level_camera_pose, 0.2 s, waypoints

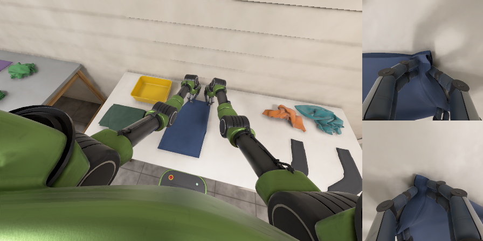R 218 790 601, 4 99 -13, 36 -13 -92, 18, tips 0 -19 146, 12 17 147, -12 15 147. L 94 790 627, -10 99 -9, 72 13 68, 19, tips 0 20 146, 12 -17 147, -12 -15 148. Base. Camera 1611, 0 88 48, 100 0 0
R554698400504599487536487408018t500500500i500500500m500500500 L523698407490599491572513568019t500500500i500500500m500500500 B500500500

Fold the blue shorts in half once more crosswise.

R555699399505599487536486408000t500502499i500493499m500493499 L523699406490599490572514568000t500493499i500506499m500508499
